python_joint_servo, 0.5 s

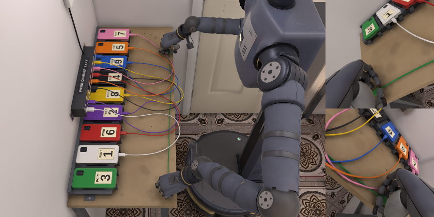R joints -26 19 11 118 16 -57 -5, 366 -355 1, 1 -16 -99, 100 6 0, 0, tips 18 35 105, 19 56 107, 6 44 73, -10 40 66, -21 39 59. L joints 39 77 -94 118 -2 -43 96, 371 351 7, -1 0 -100, -100 -9 1, 1, tips 17 -35 107, 18 -59 108, 6 -44 74, -10 -40 66, -21 -39 60. Torso joints 820. Base. Camera 398 789 1144, 0 -58 -82, -100 0 0
right.servo_j([-0.458, 0.331, 0.196, 2.063, 0.281, -0.987, -0.096])
right.gripper.move(0.000)
right.move_thumb(0.018, 0.035, 0.105)
right.move_index(0.019, 0.056, 0.107)
right.move_middle(0.006, 0.044, 0.073)
right.move_ring(-0.010, 0.040, 0.066)
right.move_little(-0.021, 0.039, 0.059)
left.servo_j([0.676, 1.352, -1.635, 2.055, -0.034, -0.753, 1.682])
left.gripper.move(0.001)
left.move_thumb(0.017, -0.035, 0.107)
left.move_index(0.018, -0.059, 0.108)
left.move_middle(0.006, -0.044, 0.074)
left.move_ring(-0.010, -0.040, 0.066)
left.move_little(-0.021, -0.039, 0.060)
torso.move(0.820)
base.move(0.000, 0.000, 0.000)

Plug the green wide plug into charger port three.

right.servo_j([-0.457, 0.329, 0.194, 2.057, 0.279, -0.981, -0.097])
right.gripper.move(0.001)
right.move_thumb(0.018, 0.035, 0.106)
right.move_index(0.019, 0.059, 0.108)
right.move_middle(0.006, 0.044, 0.074)
right.move_ring(-0.010, 0.040, 0.067)
left.servo_j([0.661, 1.334, -1.635, 2.029, -0.055, -0.746, 1.699])
left.move_thumb(0.018, -0.035, 0.107)
left.move_index(0.018, -0.058, 0.108)
left.move_middle(0.007, -0.043, 0.073)
left.move_ring(-0.010, -0.041, 0.065)
